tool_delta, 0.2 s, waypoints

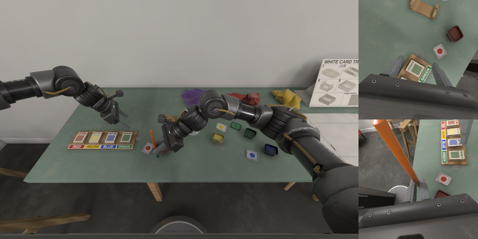R -95 490 279, -71 68 -20, -26 0 96, 10. L -264 508 443, 40 91 14, 32 0 -95, 74. Base. Head 0 48. Camera 641, 0 74 67, 100 0 0

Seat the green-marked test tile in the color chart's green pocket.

R500500500500500500490 L500499500499499501500 B500500500
